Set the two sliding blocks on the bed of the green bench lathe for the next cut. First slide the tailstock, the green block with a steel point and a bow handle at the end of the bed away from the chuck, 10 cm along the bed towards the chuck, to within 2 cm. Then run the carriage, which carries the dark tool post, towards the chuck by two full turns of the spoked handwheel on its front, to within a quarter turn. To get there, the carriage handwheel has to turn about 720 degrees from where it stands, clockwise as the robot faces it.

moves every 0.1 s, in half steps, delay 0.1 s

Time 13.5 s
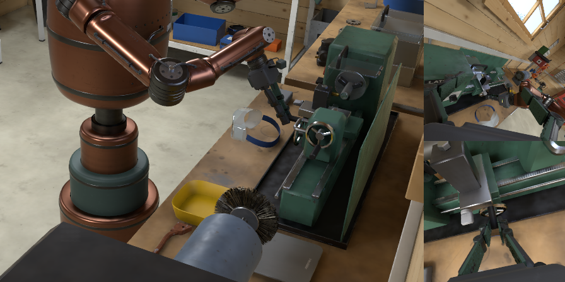C530 R570733703552583479462501408017e480685650 L581655769528529409413467463138e519695876

R483528456
R490538469
R494548483
R501554498
R507558516
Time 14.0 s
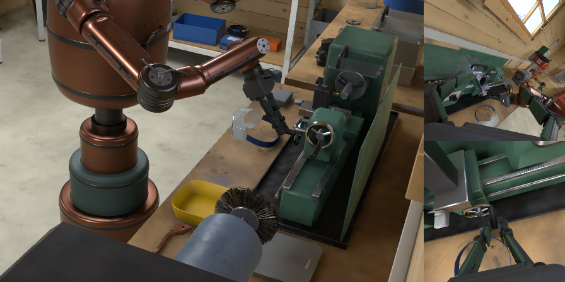C530 R567739697553582479462501408018e474687645 L581655769528529409413467463138e519695876

R516556534
R523546554
R528534568
R533516580
R531502579
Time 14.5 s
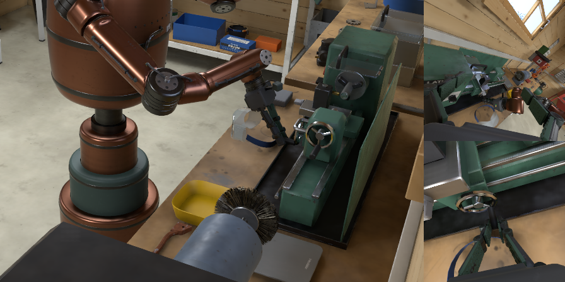C530 R570751703551583477460499408017e478693654 L581655769528530409413467462138e519695876

R526488569
R521478557e535478540
R517468544e535460524
R511460534e528458511
R506452517
